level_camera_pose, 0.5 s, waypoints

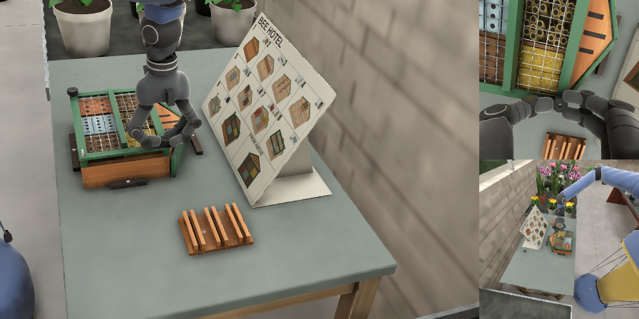R -116 664 935, 1 100 0, 89 -1 45, 13, tips 0 -20 158, 15 15 159, -15 16 160. Base. Camera 754, 4 60 80, 100 -7 0
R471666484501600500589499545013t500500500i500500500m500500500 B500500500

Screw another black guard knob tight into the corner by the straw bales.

R471666484501600500597499475000t500507496i500496498m500494497
